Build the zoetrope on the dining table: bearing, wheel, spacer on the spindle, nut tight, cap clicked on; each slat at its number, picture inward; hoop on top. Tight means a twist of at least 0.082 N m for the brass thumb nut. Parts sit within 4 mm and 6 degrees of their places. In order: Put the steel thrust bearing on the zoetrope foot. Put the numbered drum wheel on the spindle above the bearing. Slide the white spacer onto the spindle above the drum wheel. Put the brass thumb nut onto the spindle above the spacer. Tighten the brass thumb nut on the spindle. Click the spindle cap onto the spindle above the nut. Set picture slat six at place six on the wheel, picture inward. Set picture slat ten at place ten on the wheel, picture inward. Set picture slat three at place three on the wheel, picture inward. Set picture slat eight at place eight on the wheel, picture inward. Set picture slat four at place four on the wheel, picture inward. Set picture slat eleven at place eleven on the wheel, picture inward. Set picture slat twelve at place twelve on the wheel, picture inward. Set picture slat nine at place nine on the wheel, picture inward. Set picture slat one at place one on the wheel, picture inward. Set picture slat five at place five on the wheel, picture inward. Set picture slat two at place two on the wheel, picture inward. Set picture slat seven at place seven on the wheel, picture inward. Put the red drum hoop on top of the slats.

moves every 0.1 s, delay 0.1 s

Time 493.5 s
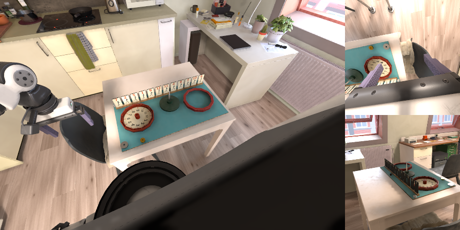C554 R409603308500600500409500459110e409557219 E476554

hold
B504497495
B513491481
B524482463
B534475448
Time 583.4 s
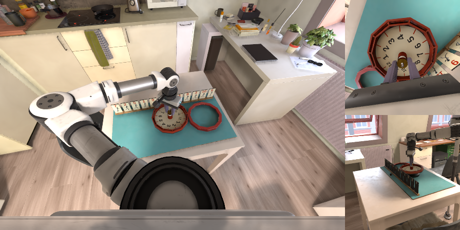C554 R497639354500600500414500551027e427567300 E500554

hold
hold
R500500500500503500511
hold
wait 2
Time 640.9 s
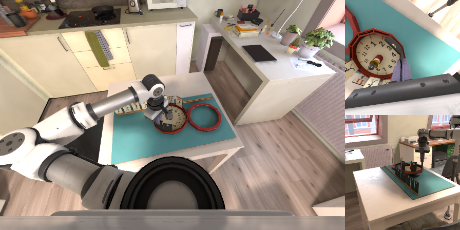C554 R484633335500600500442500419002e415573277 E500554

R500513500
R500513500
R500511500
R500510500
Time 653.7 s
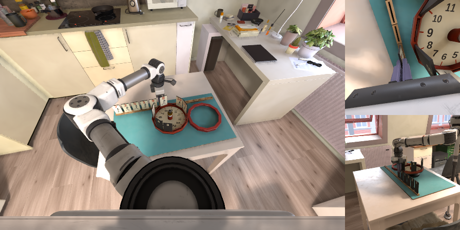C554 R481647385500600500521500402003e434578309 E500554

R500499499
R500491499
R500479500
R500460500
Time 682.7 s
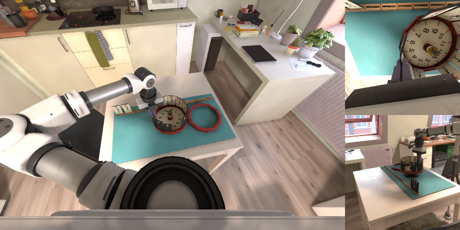C554 R476633345500600500591500541002e416562279 E500554

R500510500
R500512500
R500513500
R500513500
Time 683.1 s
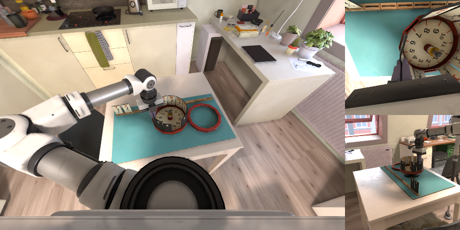C554 R476635345500600500591500541002e416562279 E500554

R500513500
R500513500
hold
R500511500
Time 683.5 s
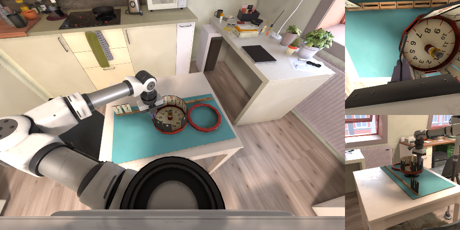C554 R476636345500600500591500541002e416563279 E500554

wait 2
R500508500500500500510
R500505500500500500508
R500502500
R500499500500500500511
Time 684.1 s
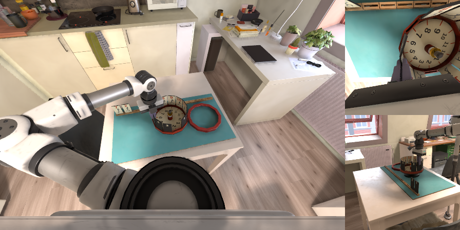C554 R476636345500600500591500541002e416563279 E500554

hold
hold
hold
R500498500500500500527
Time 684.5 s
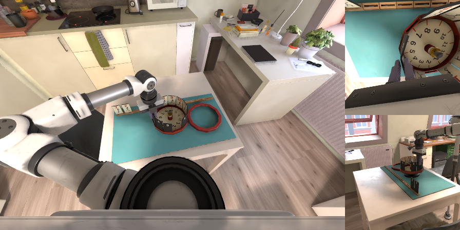C554 R476635344500600500591500541013e416563279 E500554

R500492500
R500484500
R500476500e501492497
R498472500500499500500
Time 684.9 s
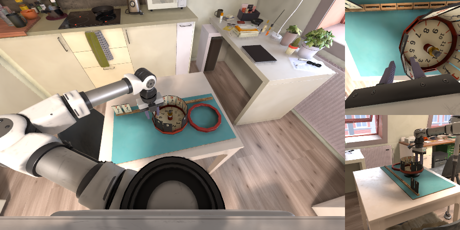C554 R476632344500600500591500541040e416561278 E500554

R493478504500494500500
R486488509500488500500
R476501516499479500500
R465509522499470500500
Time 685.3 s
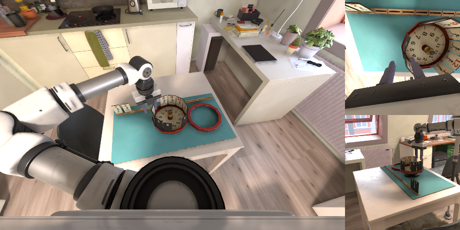C554 R473622346500600501587500549040e417556276 E500554

R456516528500462500500
R450519532500457500500
R447521534500454500500
R447521533500454501500
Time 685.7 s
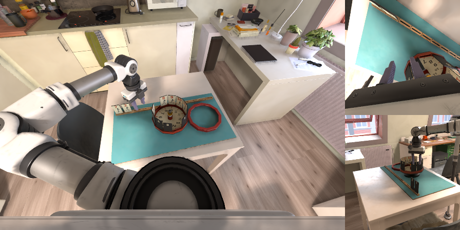C554 R455628358501600499551500586040e417559278 E500554

R453519530500459501500
R460516525501466501500
R471513518501476501500
R481511512500484501500
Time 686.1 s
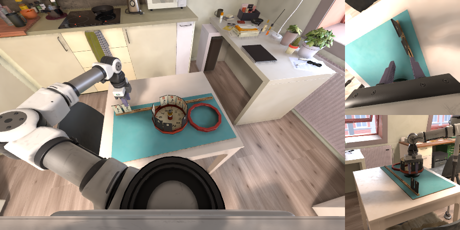C554 R436635370501600500493501600040e418563283 E500554

R492513507500492501500
R498518502
R500520500
R500518500
